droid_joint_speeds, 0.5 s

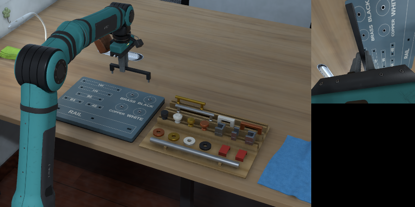R joints 3 15 89 0 76 -84, 805 -45 885, -1 -1 -100, -99 16 1, 13. Camera -801 -661 1935, 78 24 -58, 28 -96 -2

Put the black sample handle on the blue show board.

[-0.27, 0.08, -0.05, 0.00, -0.03, 0.27, 1.00]
